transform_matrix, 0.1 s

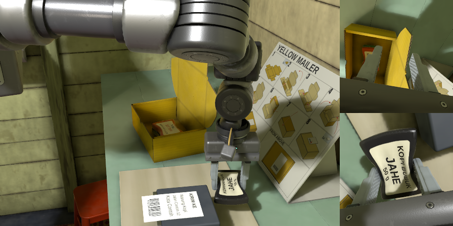R 522 -322 68, 0 0 -100, -93 36 0, 52. L 555 179 253, 10 0 -99, 99 -3 10, 44. Base. Camera 174 -901 571, 31 84 -44, 94 -35 -1
right matrix: -0.362 -0.932 0.000 0.522 -0.932 0.362 0.000 -0.322 0.000 0.000 -1.000 0.068; gripper: 0.052
left matrix: 0.025 0.995 0.100 0.555 1.000 -0.025 -0.001 0.179 0.001 0.100 -0.995 0.253; gripper: 0.044
base: 0.000 0.000 0.000

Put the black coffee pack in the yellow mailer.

right matrix: -0.362 -0.932 0.002 0.522 -0.932 0.362 0.000 -0.322 -0.001 -0.002 -1.000 0.080; gripper: 0.051
left matrix: 0.025 0.995 0.100 0.554 1.000 -0.025 -0.002 0.179 0.001 0.100 -0.995 0.253
